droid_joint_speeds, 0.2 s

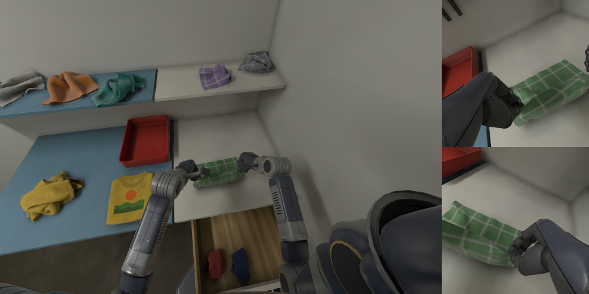R joints 3 -1 2 103 17 -66 -2, 463 -166 841, 0 27 -96, 100 0 0, 0, tips 13 45 122, 20 55 125, 3 56 125, -13 50 122, -28 52 110. L joints -20 2 -4 105 -3 -67 30, 447 21 869, 0 -28 -96, -100 0 0, 0, tips 13 -47 121, 22 -49 125, 4 -47 125, -13 -47 122, -28 -49 109. Torso joints 636. Base. Head -10 52. Camera 111 -18 1490, 60 -10 -79, -17 -98 0

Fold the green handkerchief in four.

[0.00, -0.30, 0.00, 0.06, 0.05, 0.23, -0.08, 1.00, 0.000, 0.000, 0.000, 0.000, 0.000, 0.000, 0.000, 0.000, 0.000, 0.000, 0.000, 0.000, 0.000, 0.000, 0.000, -0.06, -0.33, -0.06, 0.06, -0.12, 0.26, 0.15, 1.00, 0.000, 0.000, 0.000, 0.000, 0.000, 0.000, 0.000, 0.000, 0.000, 0.000, 0.000, 0.000, 0.000, 0.000, 0.000, 0.000, 0.000, 0.000, 0.00, 0.00, 0.00]
